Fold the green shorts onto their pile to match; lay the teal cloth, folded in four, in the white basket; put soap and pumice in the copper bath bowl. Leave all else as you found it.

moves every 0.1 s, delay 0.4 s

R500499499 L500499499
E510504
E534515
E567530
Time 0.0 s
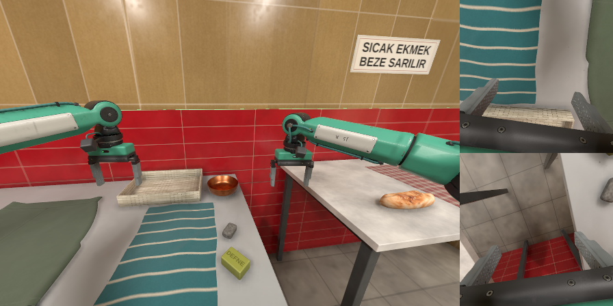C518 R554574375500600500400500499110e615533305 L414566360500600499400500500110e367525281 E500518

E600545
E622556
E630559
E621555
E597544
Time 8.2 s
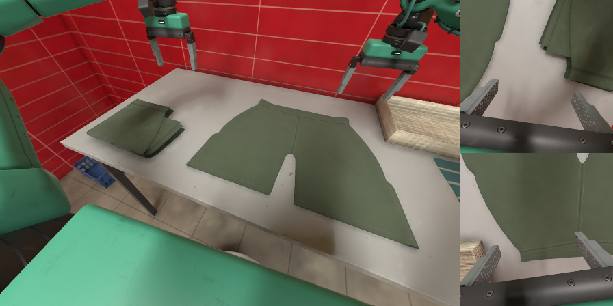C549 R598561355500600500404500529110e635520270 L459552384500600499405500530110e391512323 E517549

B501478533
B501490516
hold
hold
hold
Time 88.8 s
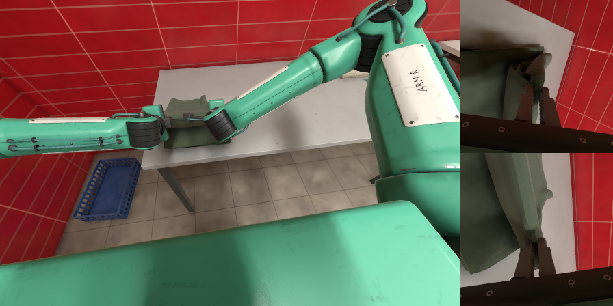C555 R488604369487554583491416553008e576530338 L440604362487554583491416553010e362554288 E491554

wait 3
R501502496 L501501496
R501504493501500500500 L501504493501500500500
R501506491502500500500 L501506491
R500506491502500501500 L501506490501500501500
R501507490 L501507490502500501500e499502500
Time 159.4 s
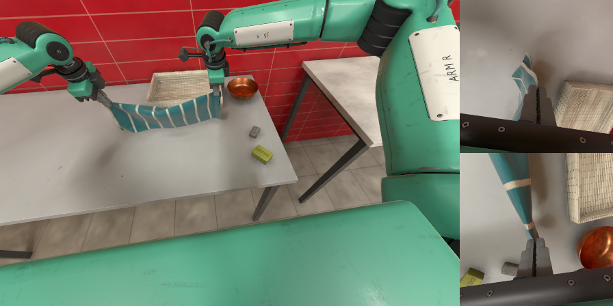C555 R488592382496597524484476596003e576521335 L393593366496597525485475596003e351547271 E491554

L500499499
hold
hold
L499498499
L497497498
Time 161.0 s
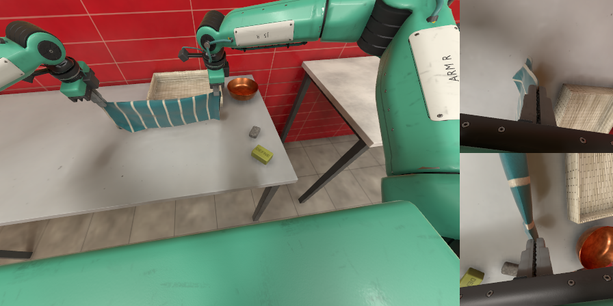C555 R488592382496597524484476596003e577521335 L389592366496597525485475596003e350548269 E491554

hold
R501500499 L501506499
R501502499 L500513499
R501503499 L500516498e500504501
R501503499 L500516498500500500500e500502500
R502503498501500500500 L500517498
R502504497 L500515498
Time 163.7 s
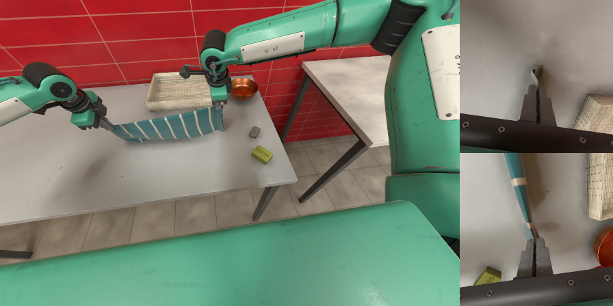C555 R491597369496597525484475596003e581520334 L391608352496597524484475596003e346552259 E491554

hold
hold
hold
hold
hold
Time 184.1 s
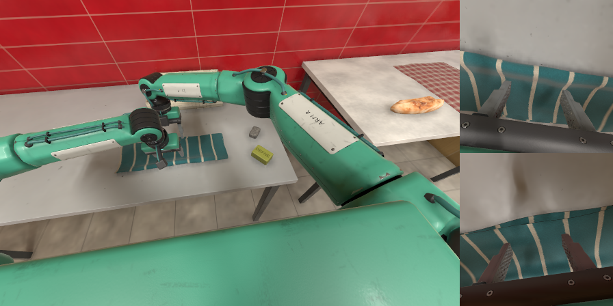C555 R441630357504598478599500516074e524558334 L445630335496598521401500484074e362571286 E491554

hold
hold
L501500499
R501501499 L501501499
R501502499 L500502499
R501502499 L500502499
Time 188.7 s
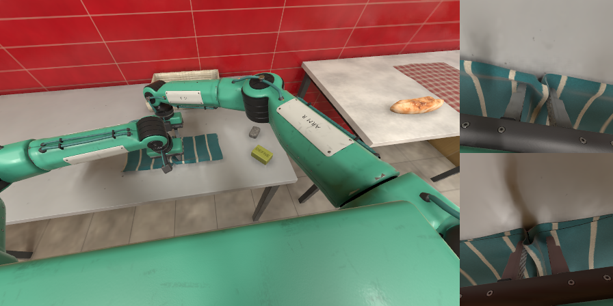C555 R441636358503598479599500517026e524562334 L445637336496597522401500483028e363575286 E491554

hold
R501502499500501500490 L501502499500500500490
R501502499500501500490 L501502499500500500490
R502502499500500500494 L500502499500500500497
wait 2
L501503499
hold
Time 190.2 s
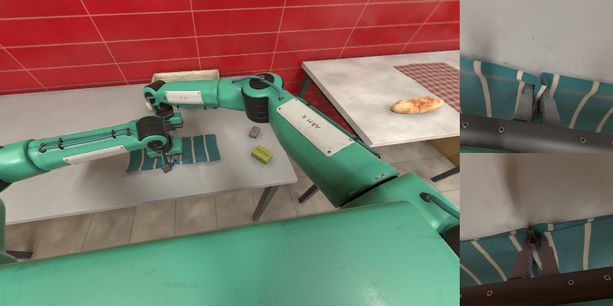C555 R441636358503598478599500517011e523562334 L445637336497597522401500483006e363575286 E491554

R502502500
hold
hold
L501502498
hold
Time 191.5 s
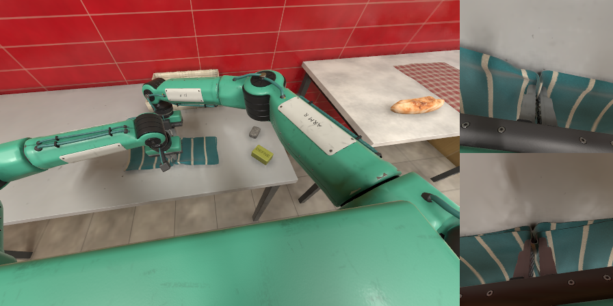C555 R441633357503598478599500517009e524561334 L445633335497598522401500483004e363574286 E491554

R501474499 L501475499
R501478499 L501478499500499500500e501487503
R501482499 L501482499
R501489499 L501489499
hold
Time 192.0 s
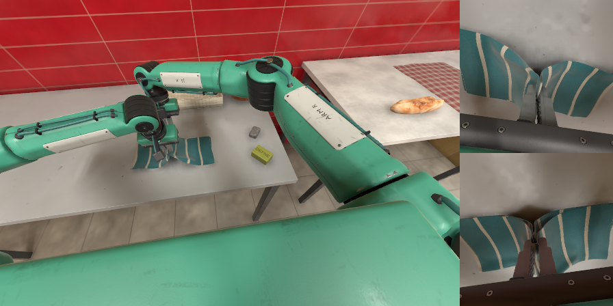C555 R441619357504598478598500518009e526553335 L445619335496598521402500482004e363568287 E491554

hold
R501499500
L501499499
R501495499 L501495499
R501485499 L501485499
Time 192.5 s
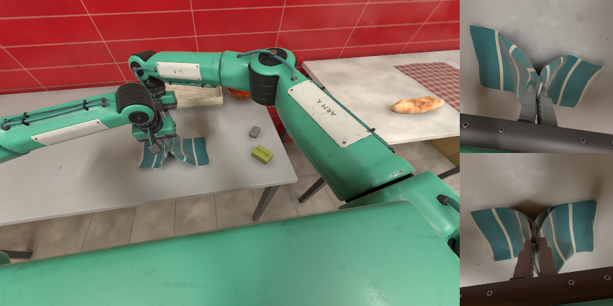C555 R441613357504598478598500518009e526549335 L445613335496598521402500481004e363564288 E491554

R501476499 L501476499
R502472499 L502472499500501500500
R502473499 L502473499
R501473500 L501473499
R501474500 L500474500
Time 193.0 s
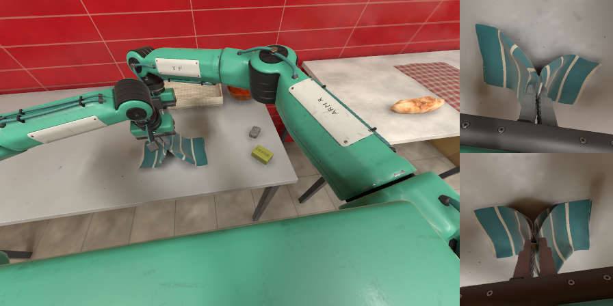C555 R441609357504598478598500518009e526548334 L445609335496598522402500481004e363563288 E491554

R502474499 L501474500500501500500
R502475499501501500500 L502476500
R502477499500502500500 L502477500500502500500
R502479500500504500500 L501479500500504500500e501487500
R504481501500510500500 L501480502500510500500e500489499
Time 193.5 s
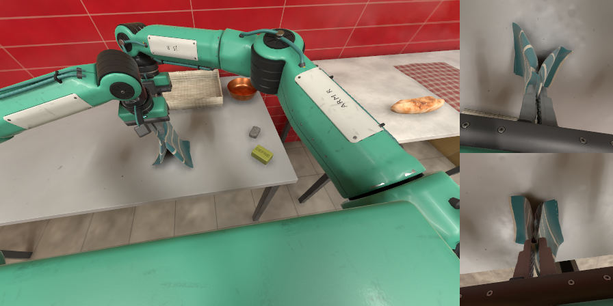C555 R441595358504598478598500518009e526541334 L445595336496598522402500482004e363556289 E491554

R508481502500514500500 L502481503500514500500
R512481504500516500500 L504482505500516500500
R516483505500517500500 L504483507500517500500
R520484507500518500500 L504484509500518501500
R522485508499519500500 L505485510501519501500
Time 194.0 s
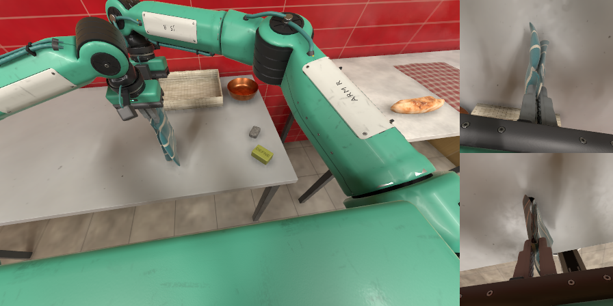C555 R442584358502598479600500507009e527535333 L445584337499598522400500493004e364550289 E491554

R524487508499519500500 L506487510500519500500
R524489509500519500500 L505489512500519500500
R523490510501519501500 L505491513502519501500
R522492510502519501500 L507492514503519501500
R523493510503518501500 L510493516503519501500
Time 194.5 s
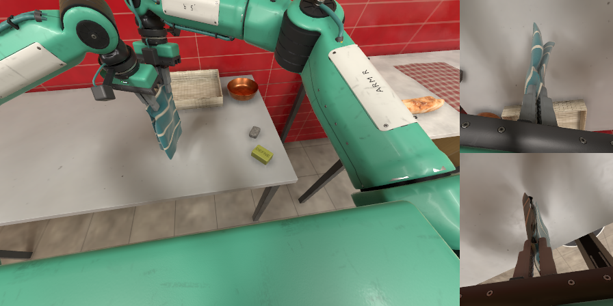C555 R451576362495598479597500474009e538529335 L447576342505598521403500526004e365548290 E491554

R524494511503518502500 L511494519503519502500
R525494512503518502500 L513495521504518502500
R524495512503518502500 L514495521504517502500e513496512
R522496512503517501500 L513496521504517502500e515497513
R520496511503517501500 L511496522504517502500e515500513
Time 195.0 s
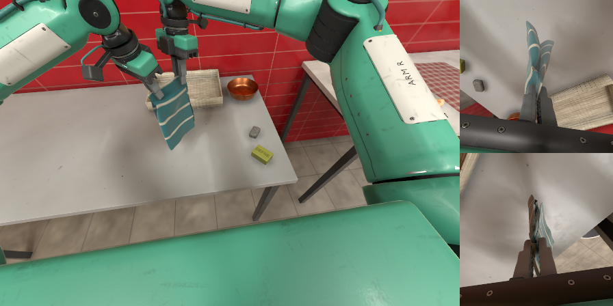C555 R463572368487598485582503443009e554525337 L450572350511597521418497558004e368548294 E491554

R518496511503516501500 L510497521504516501500e514502512
R516497511504515502500 L509497520504515502500e512500510
R513498511505514503500 L508497520505514503500
R512497511506513504500 L507497520505513504500
R510497511505512504500 L506497519506512504500
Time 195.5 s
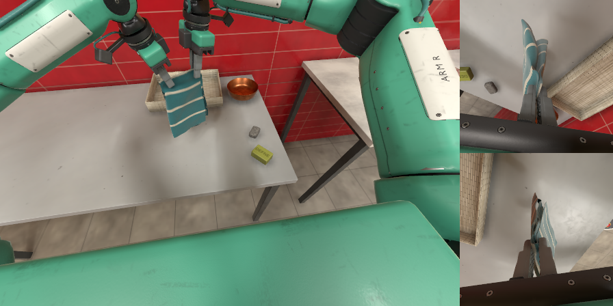C555 R474570375481598496559509420009e568522336 L457570362515596522441491580004e375547300 E491554

R509497511505511503500 L506497518506512503500
R508498510505511503500 L504498518506511503500
R507498509505510503500 L504498517505510503500
R507498510505510503500 L504498517505510504500
R506498510505510503500 L504498517505509503500
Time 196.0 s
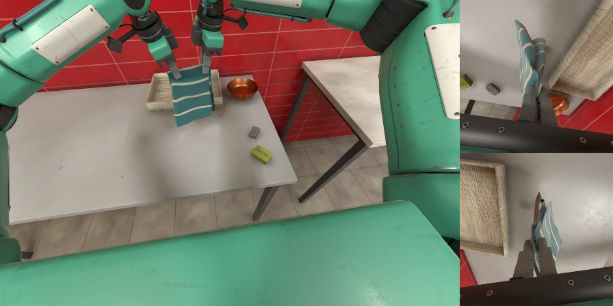C555 R480569381476596510537519409009e577520334 L460569373516595527464481591004e381547305 E491554

R505498509504509503500 L504498516505509503500
R504498507503508503500e502497498 L502498514504508503500
hold
R501498500501501500500
hold
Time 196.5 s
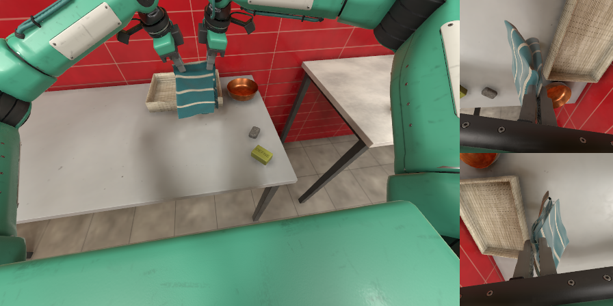C555 R484569387474594524518529406009e582518332 L463569383516593532482471594004e386546308 E491554

L500499499
hold
hold
hold
hold
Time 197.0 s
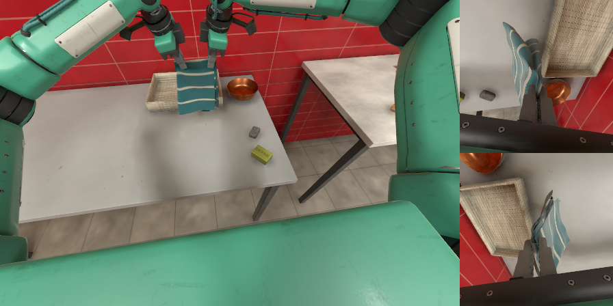C555 R484568389474593527512531406009e583516332 L463568386516593533488468594004e388546309 E491554

hold
hold
hold
hold
hold
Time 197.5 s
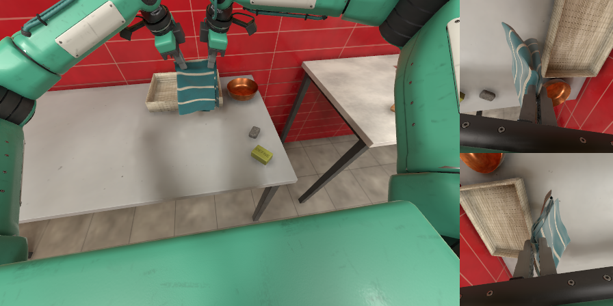C555 R484568389474593527512531406009e583516332 L463569386516593533488468594004e388546309 E491554

hold
hold
hold
hold
hold
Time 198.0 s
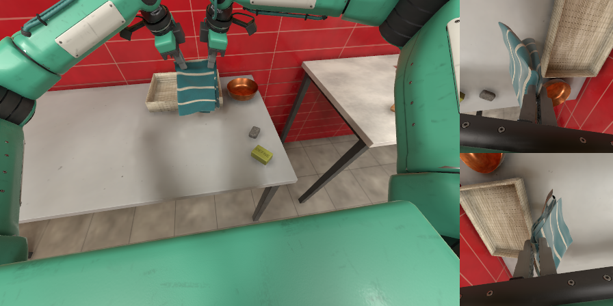C555 R484568389474593527512531406009e583516332 L463569386516593533488468594004e388546309 E491554

hold
hold
hold
hold
hold
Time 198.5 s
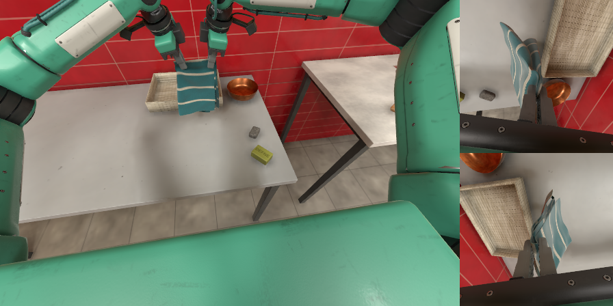C555 R484568389474593527512531406009e583516332 L463569386516593533488468594004e388546309 E491554

hold
hold
hold
hold
hold
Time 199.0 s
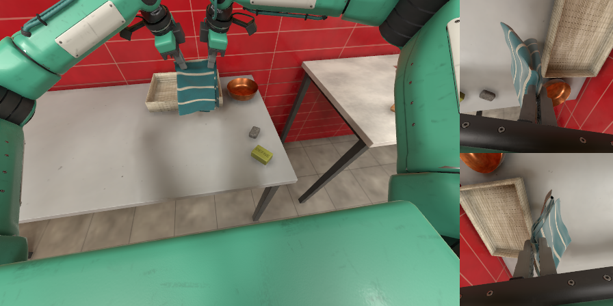C555 R484568389474593527512531406009e583516332 L463569386516593533488468594004e388546309 E491554

B501501500
B505507500
B512516500
B520527500
B527536500
B533544499
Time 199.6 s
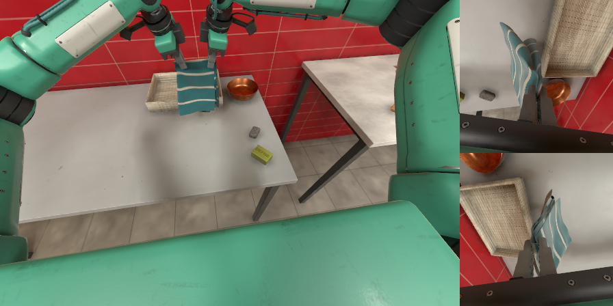C555 R484568389473593527512531406009e583516332 L463568386516593533488468594004e388546309 E491554

B537548499
B538551500
B538551500
B536549500
B533544500
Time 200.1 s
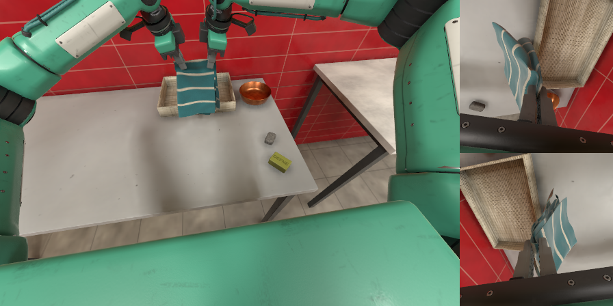C555 R484569389474593527512531406009e585516330 L463569386516593533488468594004e390546308 E491554

R502499498 B528537500
B522529500
B514519500
B506509500
hold
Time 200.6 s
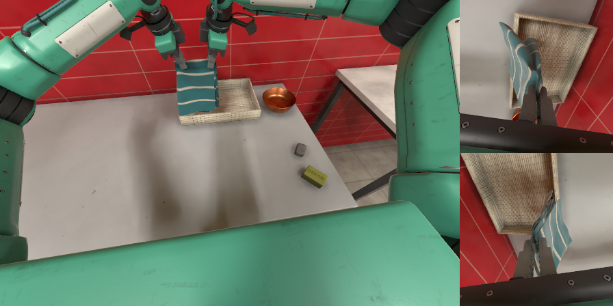C555 R485569389474593527512531406009e586516330 L463569386516593533488468594004e391546308 E491554

hold
hold
hold
hold
hold
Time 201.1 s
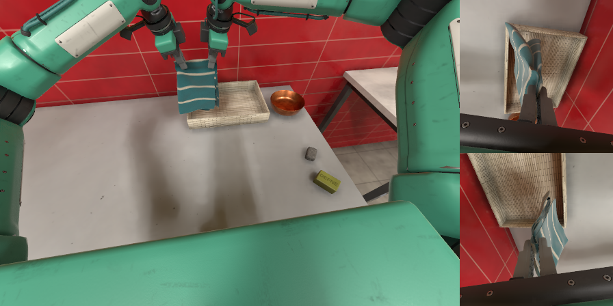C555 R485568388474593527512531406009e583516331 L463568386516593533488468594004e388546309 E491554

hold
R504499505502500500500 L504499505502500500500
R507500513503500501500 L507500513503500501500
R509501518504500501500 L508501518504500501500
R510501520505500501500 L509501519505500501500
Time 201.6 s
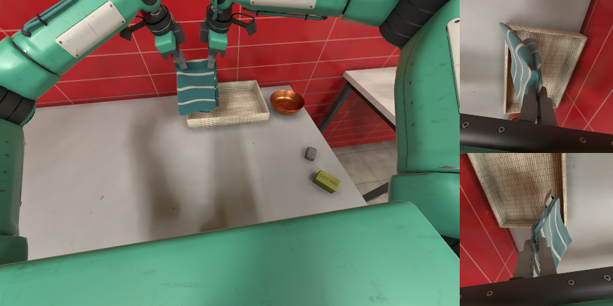C555 R484569389474593527512531406009e583516331 L463569386516593533488468594004e388546309 E491554

R510501520505500501500 L510501520506500501500
R511501522506500501500 L510500522506500501500
R512501524506500501500 L511500525506500501500
R513501527507500501500 L512501526507500501500
R514501528507500501500 L513502528507500501500
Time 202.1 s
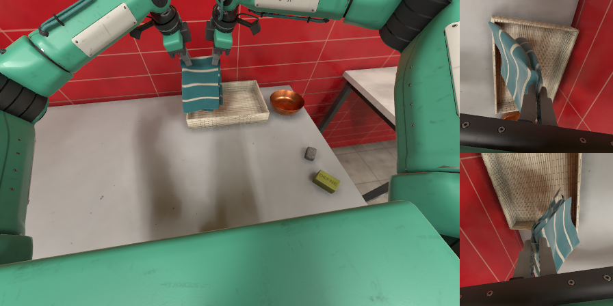C555 R488569397472590533512537408009e584518332 L467569394515591539488462592004e392546312 E491554

R514500528507501501500 L513501528507500501500
R514501528507501501500 L513501528508500502500
R513500527507500501500 L512501527508500502500e524499508
R513500525507500502490 L511501525507500501500e524499508
R512500523507500501500 L510500523506500501500e523501506
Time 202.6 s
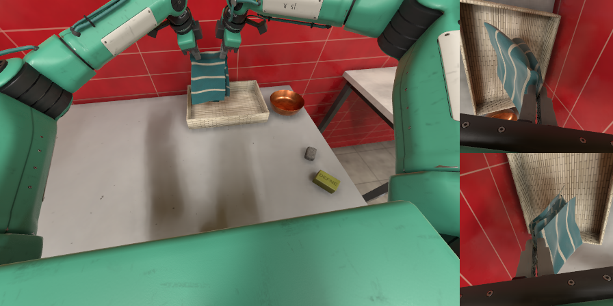C555 R495570411471586543511547413005e587522333 L473570409514586548489453587004e402547316 E491554

R510500521506500501500 L509500521506500501500e522502506
R509500519505500501500 L508499519506500501500
R508500517505500501500 L507500517505500501500
R507500514504500501500 L506501514504499500500
R504498508503500500500 L503499508
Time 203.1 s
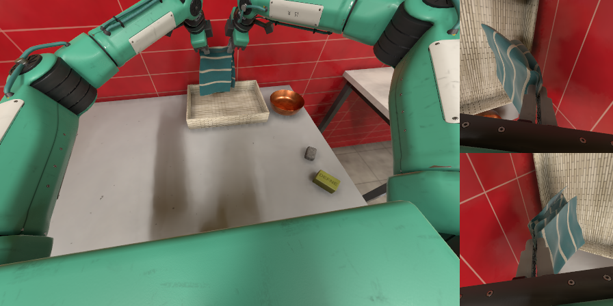C555 R501571426469579552510558419004e588526334 L480571423512580558491443581004e414546320 E491554

R502498502
L498498498
hold
hold
hold
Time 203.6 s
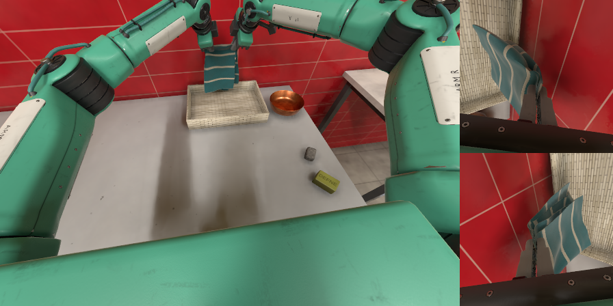C555 R505572433468575557509563423004e588529334 L483572431511577563491438578004e422547322 E491554

hold
hold
hold
hold
R498499506 L497500506501500501500
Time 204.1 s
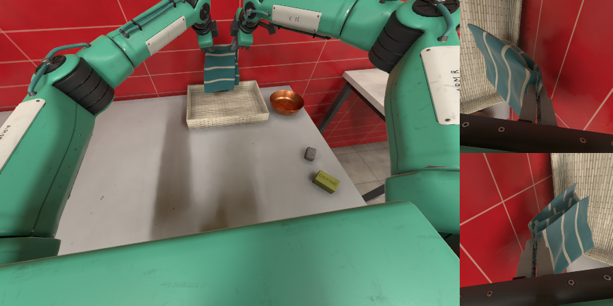C555 R505572433468575557509563423004e588529334 L483572431511577563491437577004e423547322 E491554

R496500513501501500500 L495501513
R495503517 L494503517501500500500
R496505518502500500500 L494504517502500500500
R496505517502500501500 L495506517
R496507515502501501500 L496507515502500501500
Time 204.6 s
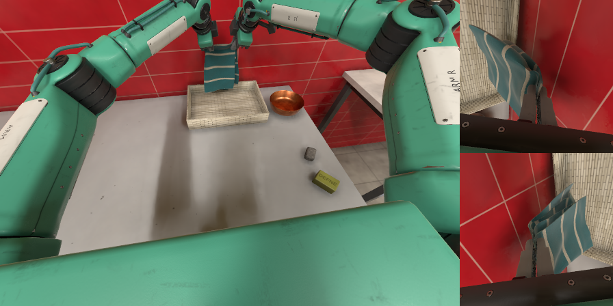C555 R504572436468575558509563423004e587530335 L483572433511576564491437577004e424547322 E491554

R497509511 L496509511503500501500
R498511507502500500500 L497511507
R498513503 L497514502
R499515501 L499516499
R499517499 L499517499
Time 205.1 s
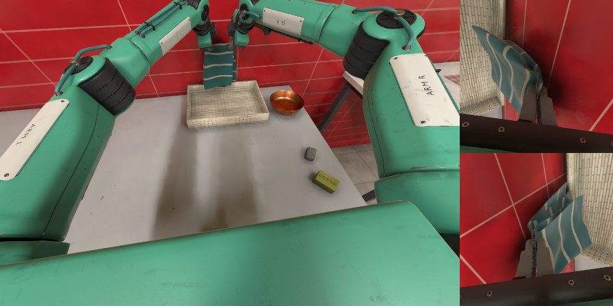C555 R502576445468574559508565424004e579535338 L481576442511575565492435576004e434548323 E491554

R500517499 L499517499
R500515498 L499516498
R500514498 L499514497
R500508498 L499508497
hold
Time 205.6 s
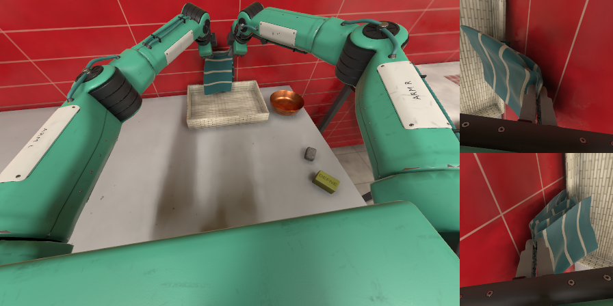C555 R502585447468573560508566425004e577539339 L481585445511574566492434575004e435553323 E491554

hold
hold
R500501493 L499501493
R501505488 L500504487
R502507485499500500500 L501506484499500500500e486504498
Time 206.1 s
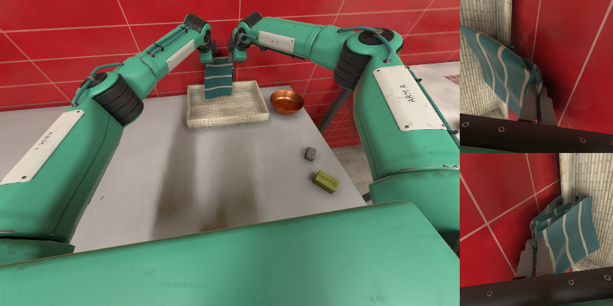C555 R502590447468573560508566425004e577542339 L481590444511574566492434575004e435556323 E491554

R502506484 L502506484498500499500e489503498
R502507484499500499500e506498498 L502507484e489504499
R502509483499500499500e506498498 L502509483
R502509483498499500500 L502509483499500500500
R502510482498499500500 L502510482498500499500
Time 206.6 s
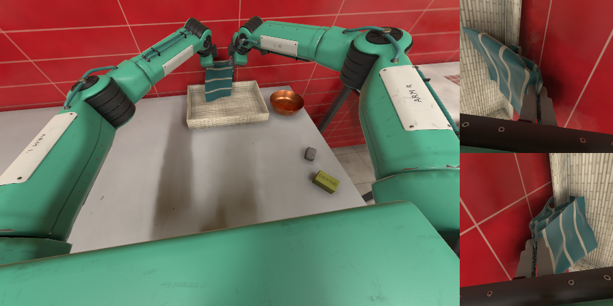C555 R503593443468573560508565424004e581542339 L481593440511574566492435575004e429558323 E491554

R503512480498500499500 L503511481497500499500
R503513480497500499500 L502513480497500499500
R503514479496500499500 L503514479497500500500
R503516478496500499500 L503515479496500500500
R503516478497500500500 L503516478496500499500
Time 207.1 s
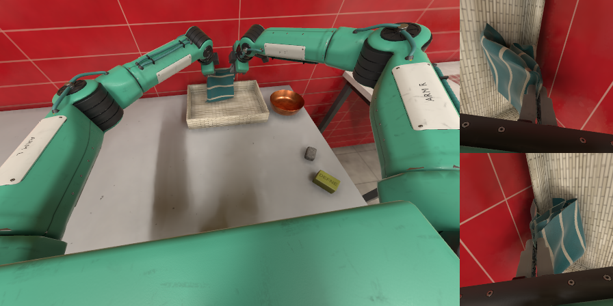C555 R504597434468575558509563423004e586539337 L483597431512576564491437577004e421560322 E491554

R503517478497500500500 L503517478496500499500
R503517478496500499500 L503518478496500499500
R503518478496500499500e504503499 L503517479496500500500e494506497
R503518479496500499500 L502518480497500500500
R503517480496500499500 L502517480497500499500
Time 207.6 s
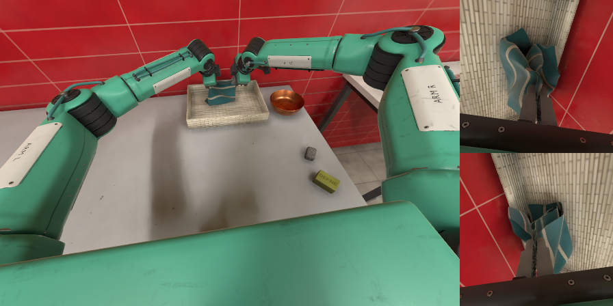C555 R506606423469579553509558419004e592540336 L484606421512580559490442581004e415564320 E491554

R503517481497500499500 L503518481496500499500
R502516482497500500500 L503516483496500500500
R502515483497500500500 L502516484497500500500
R502515485497500499500 L502515484497500499500
R502514486497500499500 L502514486497500499500
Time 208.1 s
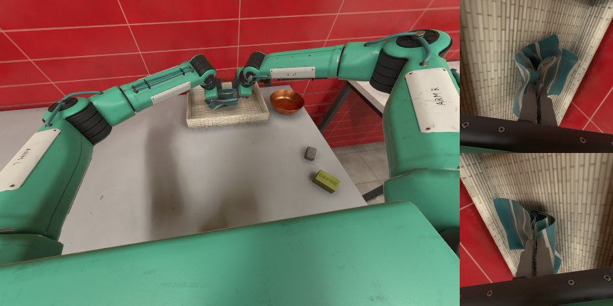C555 R508616413470583547510552415004e596541335 L486616410513583554489447584004e410568318 E491554

R502514487496500499500 L502513487497500499500
R502513488e499505501 L501513488497500500500
R501512488497500500500e498503501 L501512489497500500500
R501512489497500500500 L501512489497501499500
R501511490497500500500 L501511490
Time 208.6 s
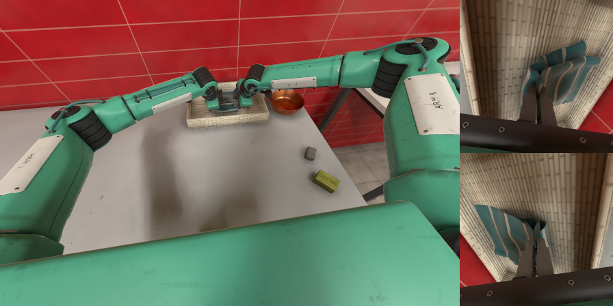C555 R509624405471586543510547413004e599544334 L488625402514586549489453587004e408573317 E491554

L501506494499500500500
R500501497
hold
L499499499
hold
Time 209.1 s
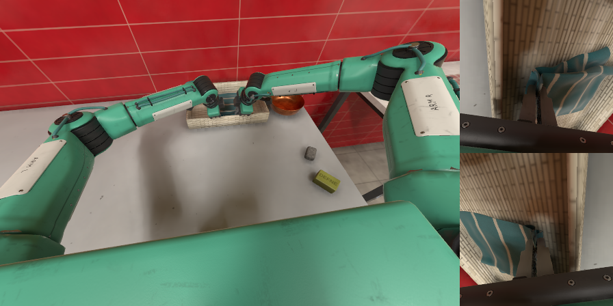C555 R510631400471588538511543410004e599546334 L488631397515588545489457589004e407577316 E491554

hold
R499499499 L498499499
R498499498
R498499498 L498499498
hold
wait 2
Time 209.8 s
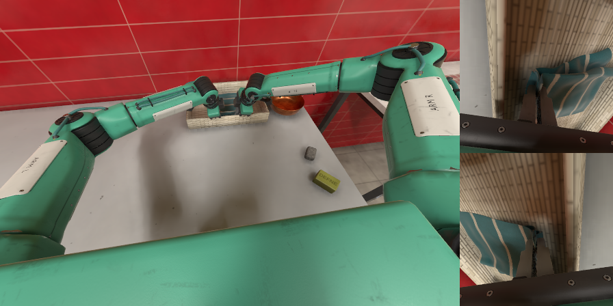C555 R509631400471588538511543410004e599546334 L488631397514588544489457590004e407577316 E491554

R500500498498499499500 L500499498498499499500
R500500497496498498500 L501499496496499498500
R501500496495498498500 L501499495495499498500
R501500495494498498500 L502499494494498498500
R502500495494498498500 L502500493493498498500
R502500495494498498500 L502500493493499498500
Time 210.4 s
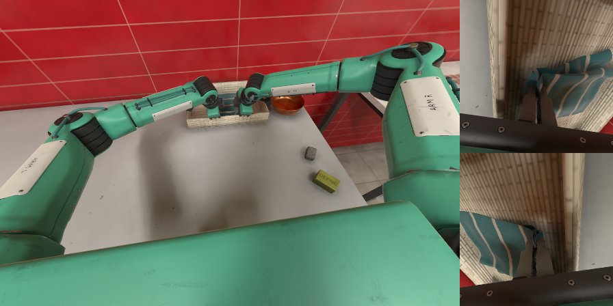C555 R509631400471588537511542410004e599546334 L488631397515589544488458590004e407577316 E491554

R501500495494498498500 L502499494494499499500
R500500495495498499500 L501499495496499499500
L500499497498499499500
R500500498499500500500
hold
